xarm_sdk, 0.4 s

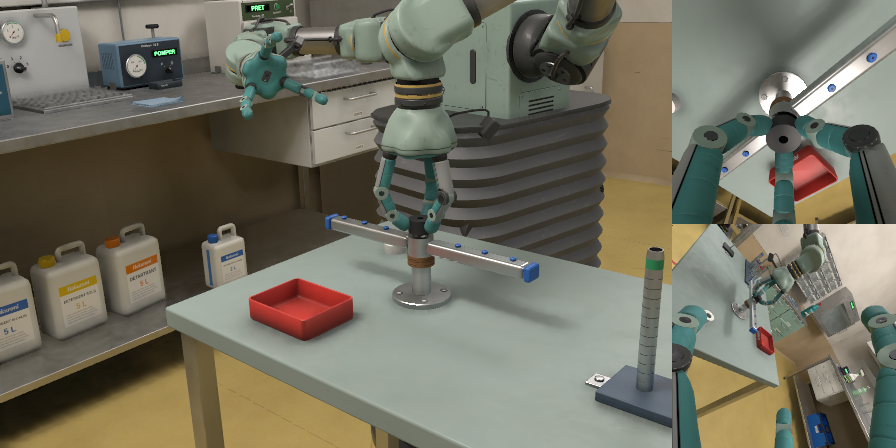R 425 -101 243, 22 97 -7, 88 -17 44, 142, tips 0 -82 147, 71 41 147, -71 41 147. L 497 348 112, 0 0 -100, 3 100 0, 25, tips 0 20 146, 18 -11 146, -19 -11 146. Camera 1117 1063 421, -53 -79 -31, -82 58 -5
right.set_servo_cartesian([424.8, -101.5, 243.1, 99.4, -63.8, 158.6])
right.set_gripper_position(850)
right.move_thumb(0.0, -81.8, 146.7)
right.move_index(70.7, 40.8, 146.7)
right.move_middle(-70.7, 40.8, 146.7)
left.set_servo_cartesian([497.2, 347.9, 112.4, -180.0, 0.0, 178.6])
left.set_gripper_position(152)
left.move_thumb(0.0, 19.9, 146.4)
left.move_index(17.7, -10.7, 146.3)
left.move_middle(-18.6, -10.6, 145.7)

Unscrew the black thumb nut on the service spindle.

right.set_servo_cartesian([424.7, -101.5, 243.1, 99.5, -63.8, 158.6])
left.set_servo_cartesian([497.2, 347.7, 113.2, -180.1, -0.1, 239.2])
left.set_gripper_position(65)
left.move_thumb(0.0, 4.3, 139.4)
left.move_index(-0.5, 1.3, 136.2)
left.move_middle(-2.2, -0.9, 136.7)
